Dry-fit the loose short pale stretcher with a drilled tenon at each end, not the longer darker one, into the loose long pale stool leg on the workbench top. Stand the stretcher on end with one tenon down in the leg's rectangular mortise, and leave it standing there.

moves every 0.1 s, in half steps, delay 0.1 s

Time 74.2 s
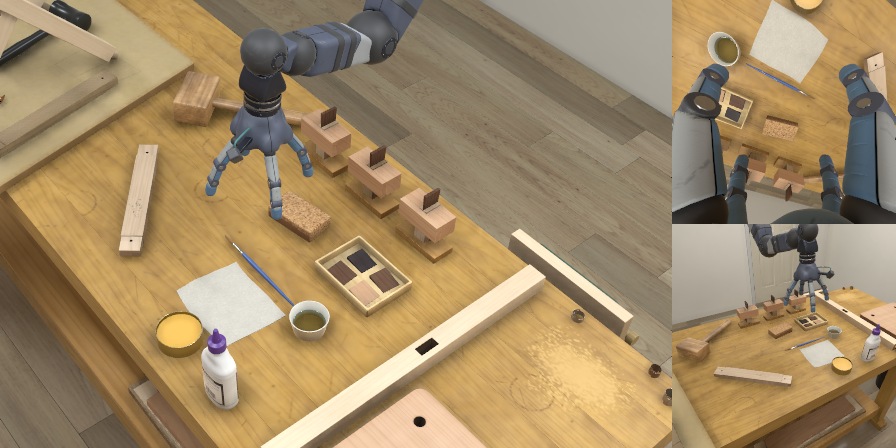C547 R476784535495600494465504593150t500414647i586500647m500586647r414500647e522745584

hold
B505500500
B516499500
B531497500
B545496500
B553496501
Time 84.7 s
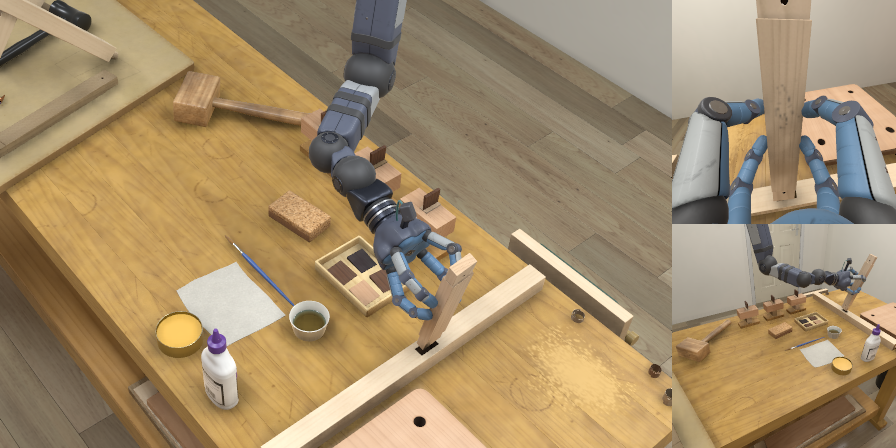C547 R548789475553524419438576482056t500463646i534502646m501535646r465498646e523766586

R496508499498500500500
R498502498496498501500
R498500498494498501500
R496500501492500499500
R497498506492500499500
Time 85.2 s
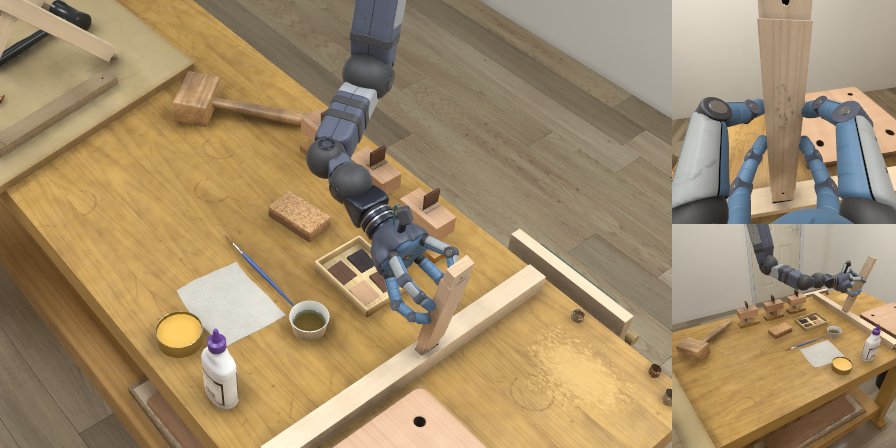C547 R547791475554521418438575478056t500463646i534502646m501535646r464497646e522766585

R497500508490500498500
R496500510488498498500
R496500511490498498500
R494500511490500496500
R494500513489500496500
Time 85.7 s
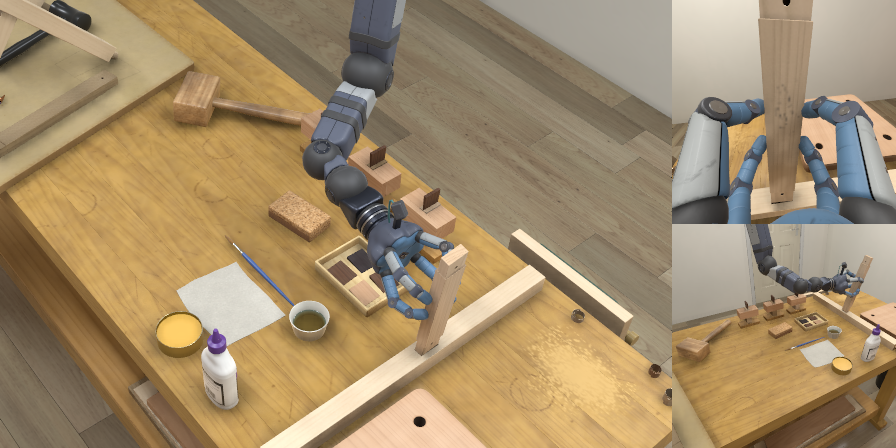C547 R546791478555513417440575472056t500463646i534502646m501535646r464497646e522766587

R494502513489500496500
R492502513489500494500
R492502513489500494500
R492504513489500494500
R494504513490502496500
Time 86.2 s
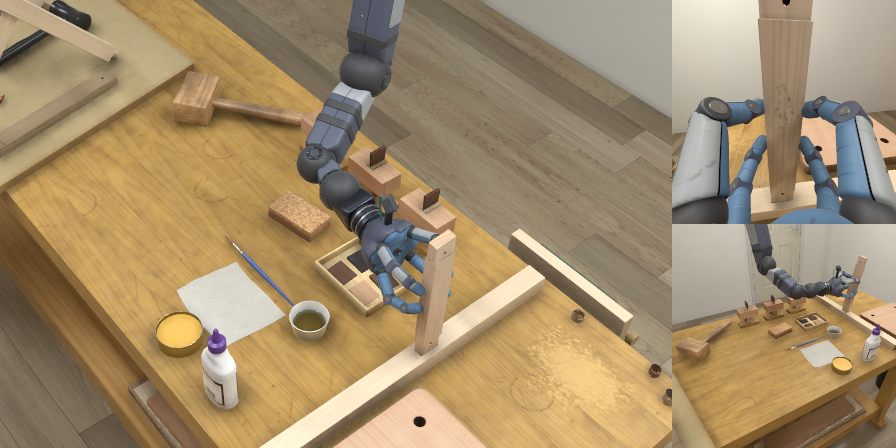C547 R544791482555502417443575465056t500463646i534502646m501535646r464497646e521766587

R496504511490502498500
R502506511491502503500
R505506507495502505500
R509508508497502506500
R509510506497500504500
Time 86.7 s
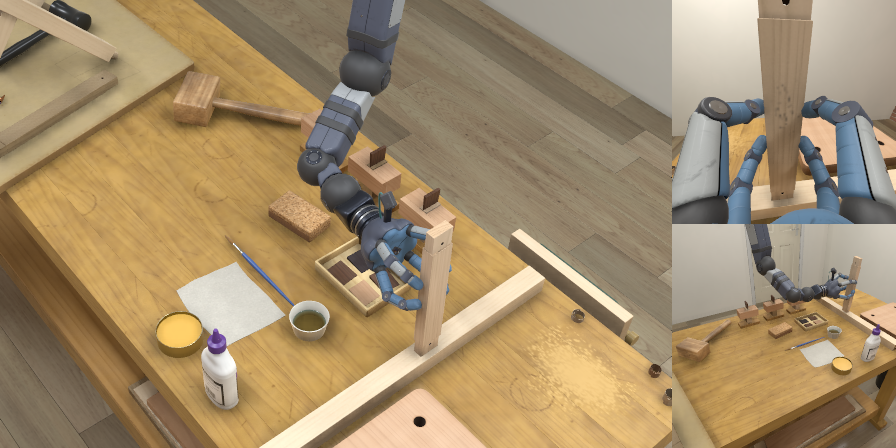C547 R544792484554497416442572461056t500463646i534502646m501535646r464497646e521766588

R508512503
R504516501500500502500
R504520503
R502520502
R500518500
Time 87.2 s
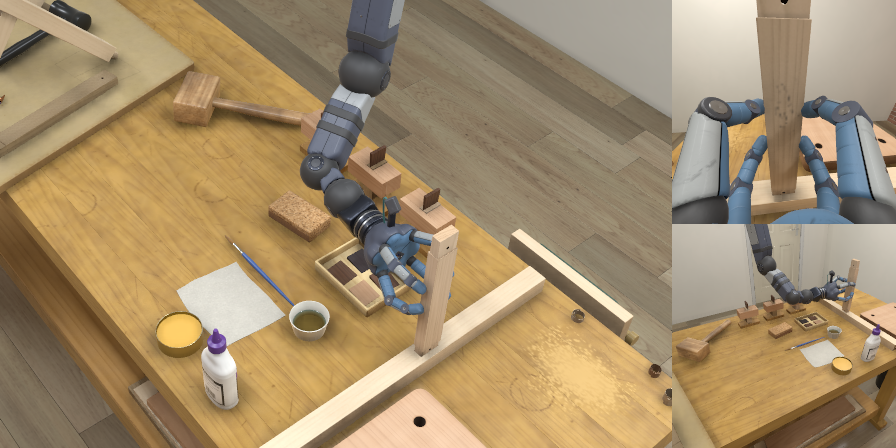C547 R546796485554497416441570460056t500463646i534502646m501535646r465498646e521766587

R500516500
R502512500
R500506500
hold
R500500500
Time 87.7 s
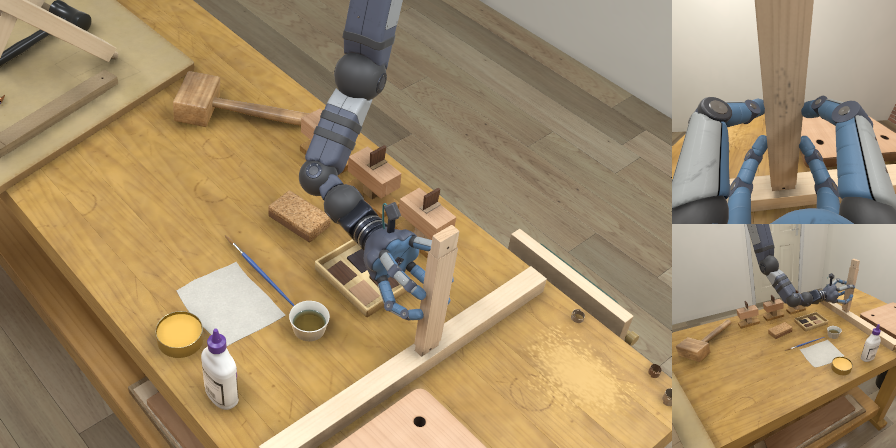C547 R546799485554497416441570460056t500463646i534502646m501535646r465498646e519765584

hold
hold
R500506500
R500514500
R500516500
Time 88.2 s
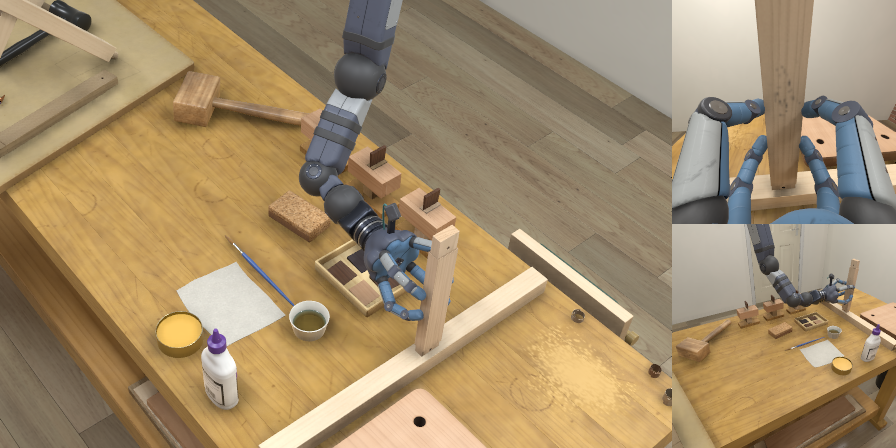C547 R546801485554498416441570460056t500463646i534502646m501535646r465498646e518765582

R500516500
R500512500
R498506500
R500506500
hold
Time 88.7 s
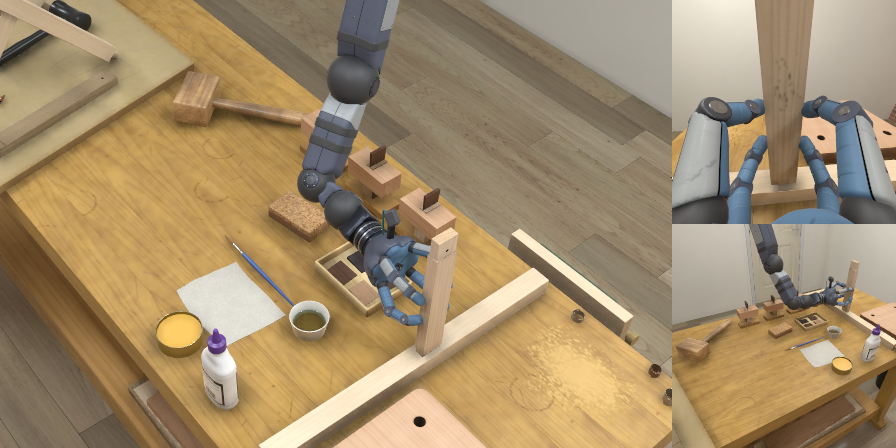C547 R546803485554497416441570460056t500463646i534502646m501535646r465498646e515762577

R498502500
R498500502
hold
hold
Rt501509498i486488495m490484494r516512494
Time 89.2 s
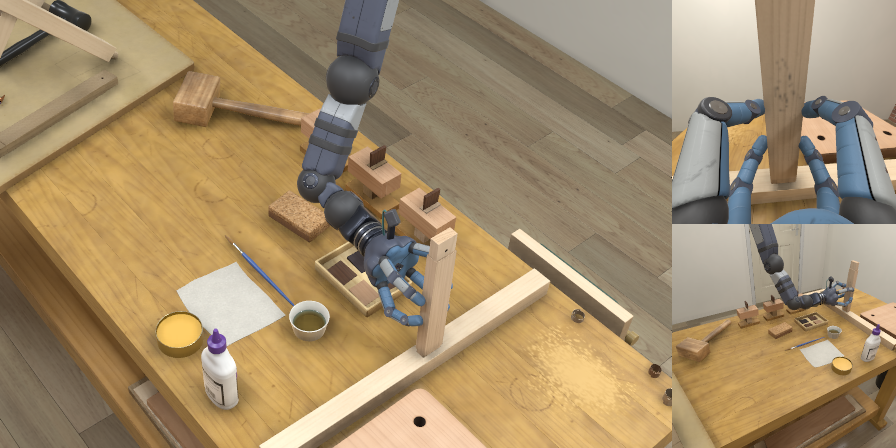C547 R546803485554497416441570460056t500463646i534502646m501535646r465498646e515762577

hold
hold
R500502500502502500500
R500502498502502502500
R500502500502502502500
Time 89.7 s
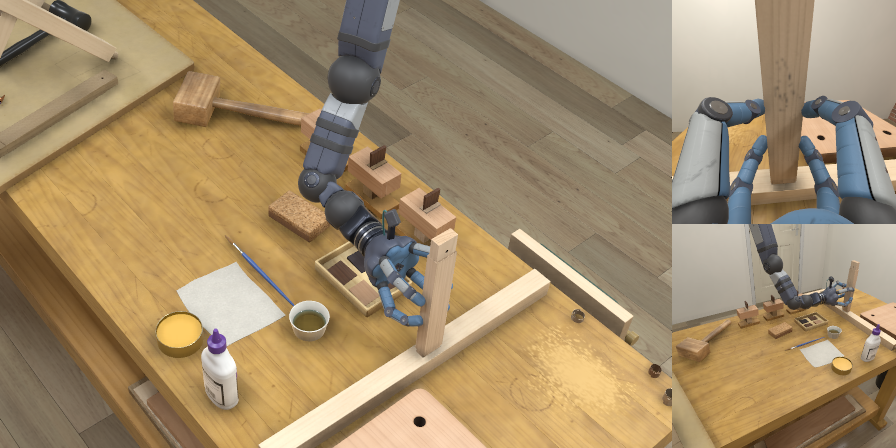C547 R546803485553498415441570461056t500463646i534502646m501535646r465498646e516763578

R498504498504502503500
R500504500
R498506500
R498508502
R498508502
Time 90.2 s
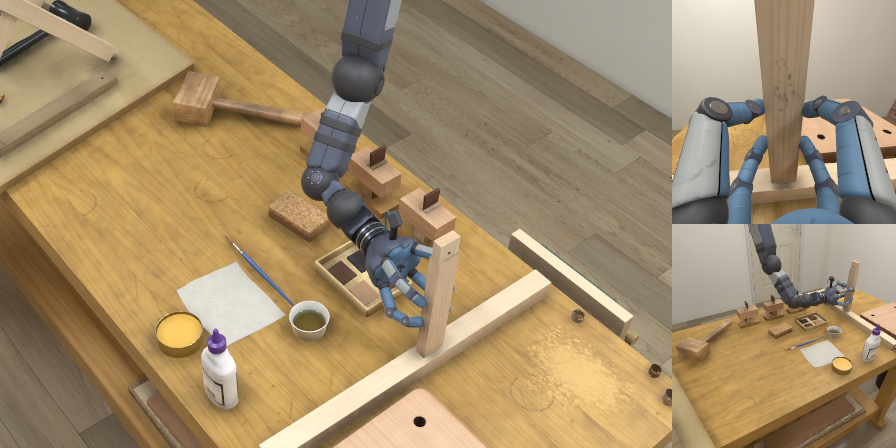C547 R546804485553499415440570462056t500463646i534502646m501535646r465498646e517764580

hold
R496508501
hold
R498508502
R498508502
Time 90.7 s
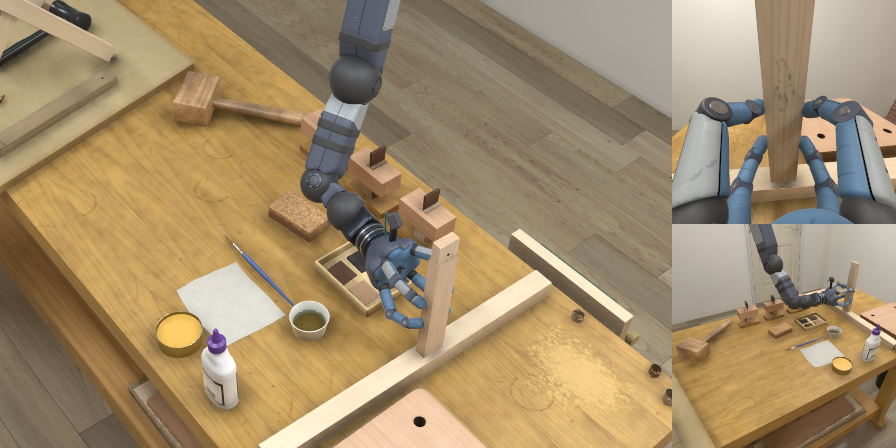C547 R546804485553499415440570462056t500463646i534502646m501535646r465498646e516763579

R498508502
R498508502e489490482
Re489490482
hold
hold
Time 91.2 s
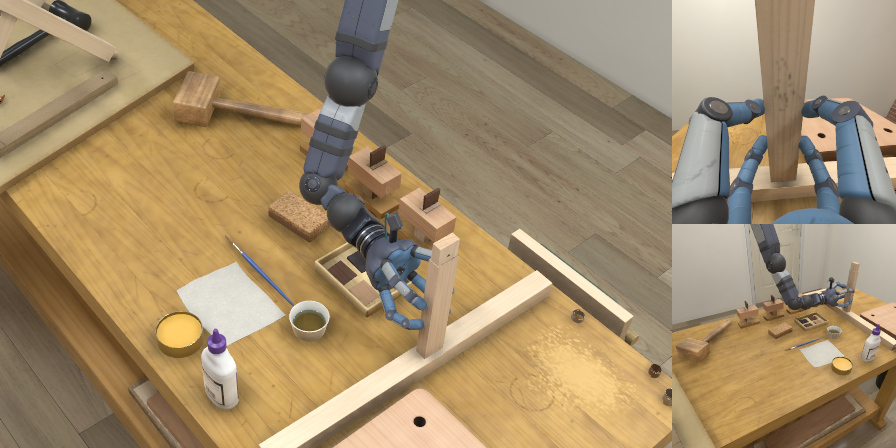C547 R547805485553499415440570461056t500463646i535502646m501535646r465498646e514761575

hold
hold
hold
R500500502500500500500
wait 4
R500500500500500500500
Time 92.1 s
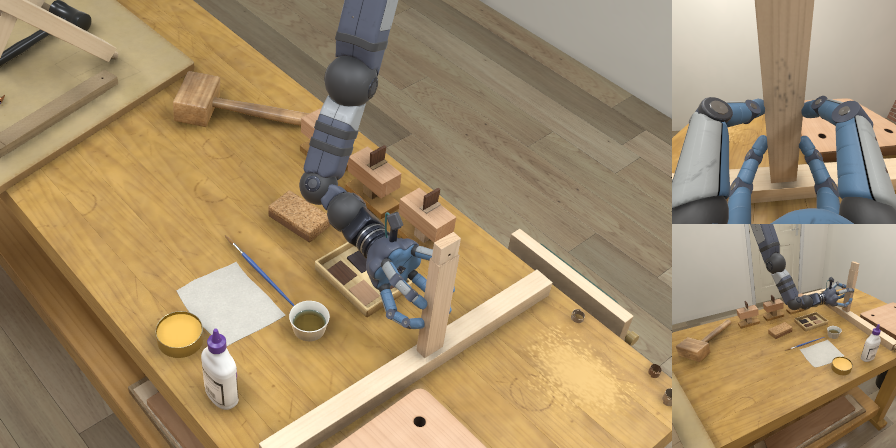C547 R547805485553498415440570461056t500463646i534502646m501535646r465498646e514761575

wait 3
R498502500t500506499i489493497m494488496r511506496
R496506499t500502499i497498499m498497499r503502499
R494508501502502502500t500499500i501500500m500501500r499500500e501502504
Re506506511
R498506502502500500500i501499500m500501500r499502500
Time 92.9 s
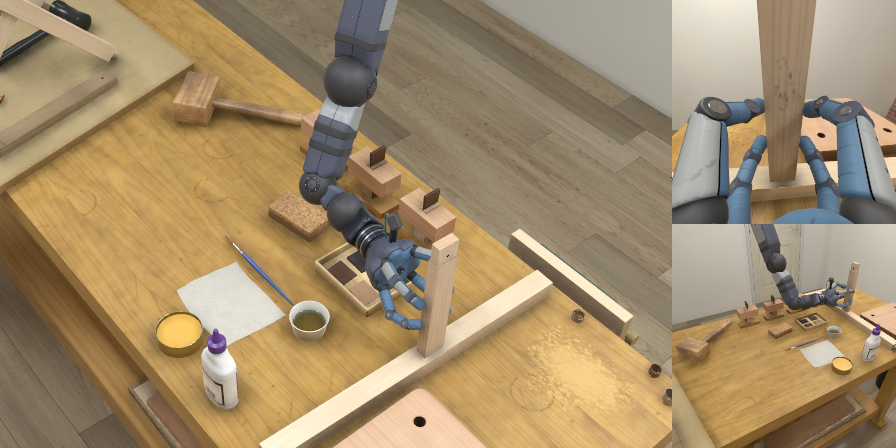C547 R546805485553499415440570462059t500461646i536503646m502536646r464496646e514761574

Rt500499500m499501500r499502500
Rt500497500i503499500m499504500r497502500
Rt500493500i509498500m499509500r491502500
Rt500489500i513498500m499512500r486503500
Rt500489500i513498500m499512500r486502500
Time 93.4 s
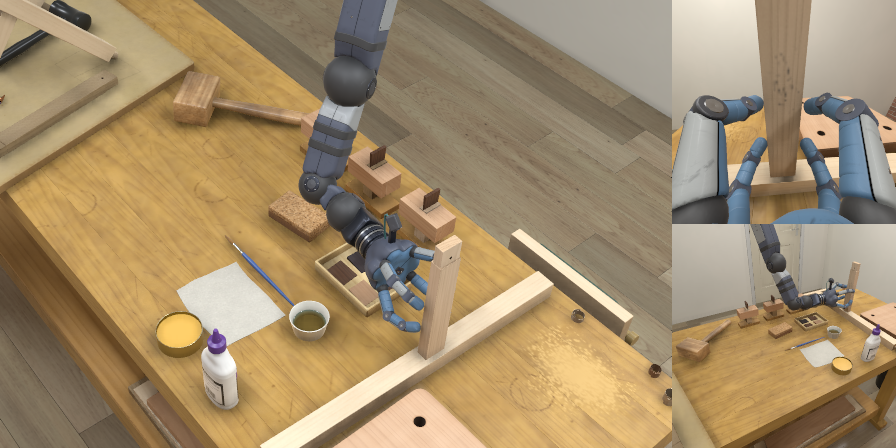C547 R546806485553499415440570462071t500456646i542502646m501542646r458498646e514761574

Rt500489500i512499500m499512500r488501500
Rt500489500i511499500m499512500r490500500
Rt500493500i509500500m500509500r493500500
hold
hold
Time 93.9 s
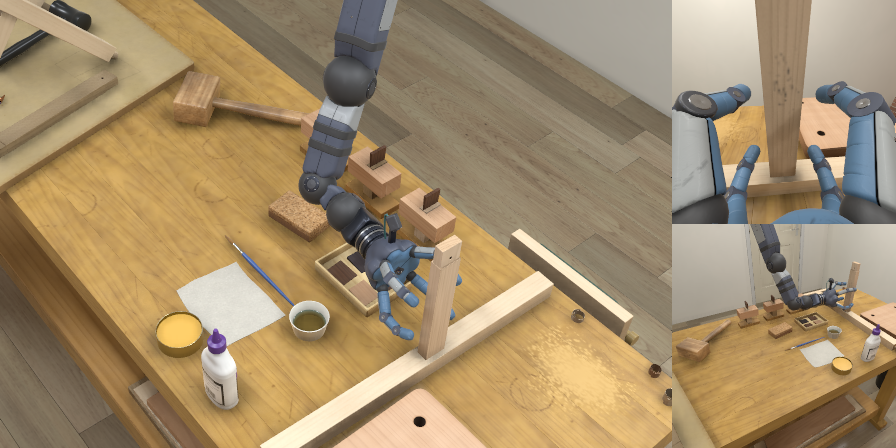C547 R546806485553499415440570462103t500440646i558500646m500559647r441500646e514761574

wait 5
R500500502
R497500504e506506513
R495500507e507508519
R491500515e506508523
R484496520e508510534
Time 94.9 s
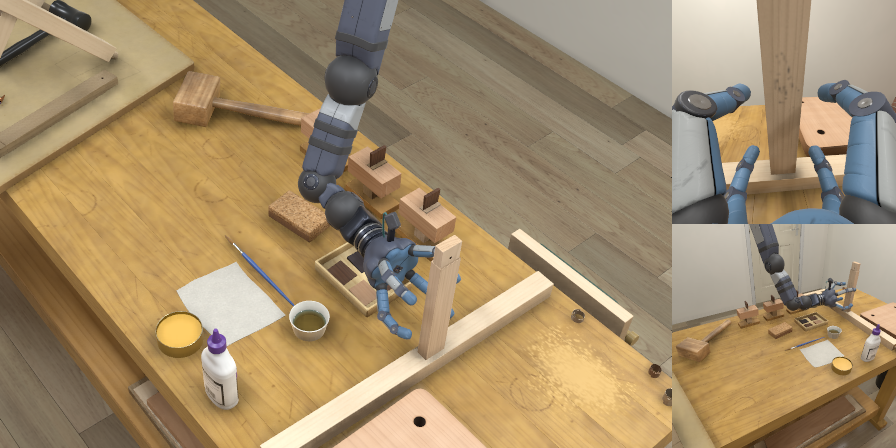C547 R545806487553499415440570462104t500440646i560500646m500560647r440500646e514762578

R478492531502502500500e520520558
R473486536504504503500
R478482535509508506500
R481476529513510508500
R483470529513512508500
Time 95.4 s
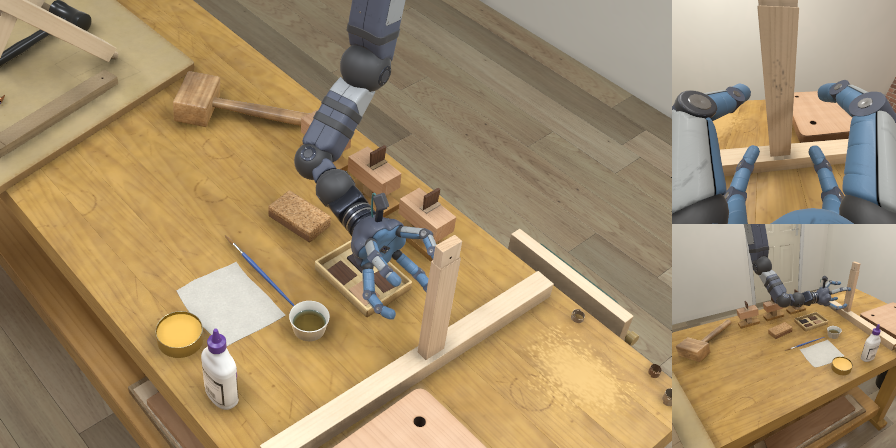C547 R539803494549506413436570468104t500440646i560500646m500560647r440500646e522767593

R477466525512512510500
R482466523509510508500
R485468518505506505500
R492478511
hold
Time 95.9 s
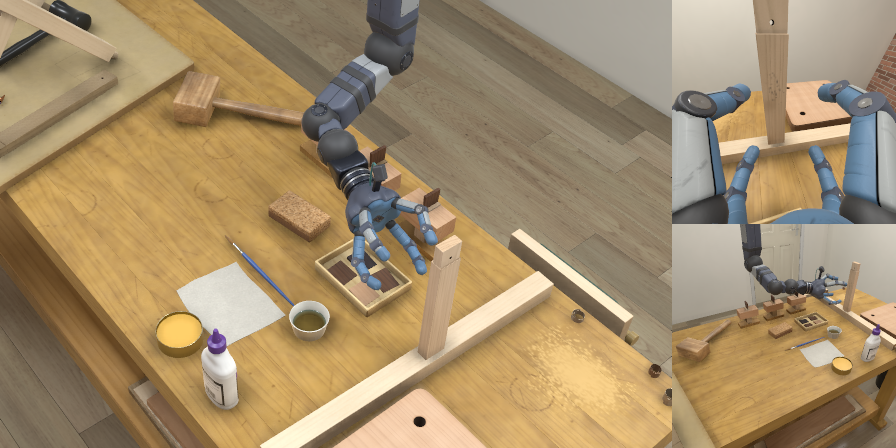C547 R534795501541517411429568481104t500440646i560500646m500560647r440500646e533768607

R500498500
hold
hold
hold
hold
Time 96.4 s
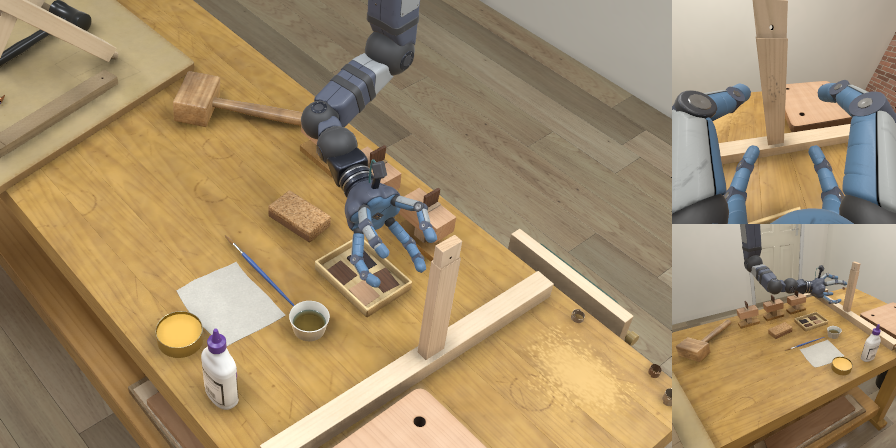C547 R534794501541517411429568480104t500440646i560500646m500560647r440500646e533768608

hold
hold
hold
hold
hold
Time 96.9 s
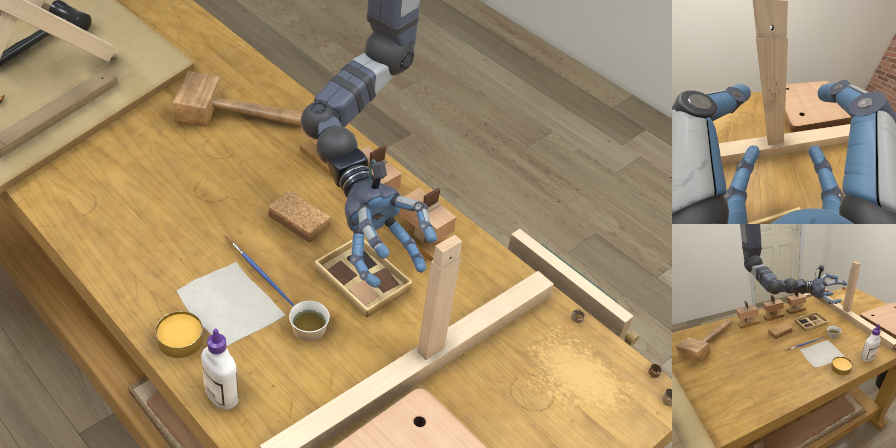C547 R534794501541517411429568480104t500440646i560500646m500560647r440500646e533768608

done
